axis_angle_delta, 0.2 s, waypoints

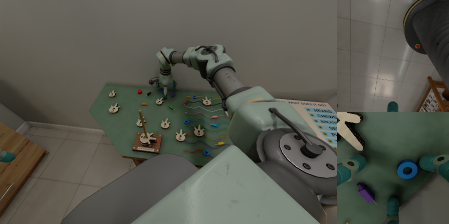R 628 -395 17, 4 -4 -100, 79 -61 6, 75, tips 0 -45 147, 39 23 147, -39 22 147. L 347 241 340, 0 0 -100, 0 -100 0, 142, tips 0 82 147, 71 -41 147, -71 -41 147. Base. Head -34 50. Camera 89 -43 597, 53 -36 -77, -56 -83 0

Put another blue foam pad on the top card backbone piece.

right position: 0.0 0.0 -0.3; rotation: -0.82 -0.56 -0.07 0.2; gripper: 5.6; thumb: 0.0 0.9 -0.2; index: -1.0 -0.6 -0.2; middle: 1.0 -0.6 -0.2
left position: 0.0 0.0 0.0
base: 0.0 0.0 0.0
